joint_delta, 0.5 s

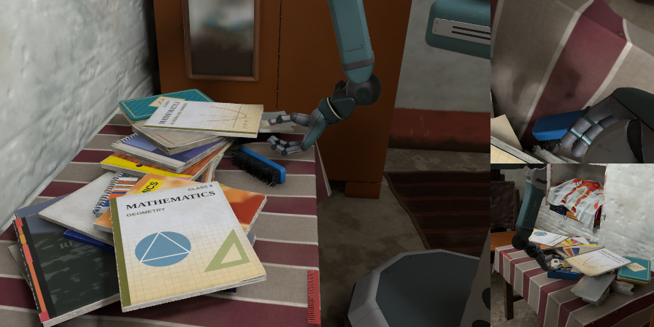R joints -38 77 121 -67 -170, 436 270 659, 84 53 -8, -13 7 -99, 28, tips 15 25 125, 21 68 125, 4 69 125. Torso joints 617. Camera -323 965 1122, 69 -55 -47, -62 -78 0

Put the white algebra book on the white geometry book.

R500500478522500501t500500499i500500500m500500500 T501
